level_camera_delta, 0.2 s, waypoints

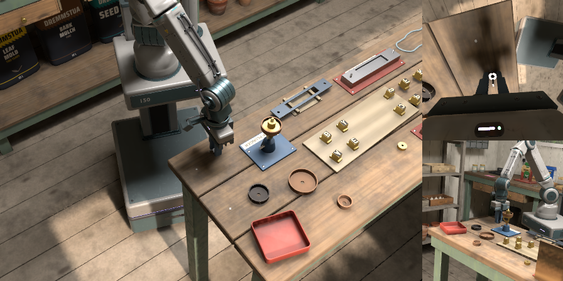R 16 1053 809, -1 100 0, -48 0 88, 17. Camera 1890, 0 78 62, 100 0 0

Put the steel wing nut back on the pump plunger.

R500486500500500500483
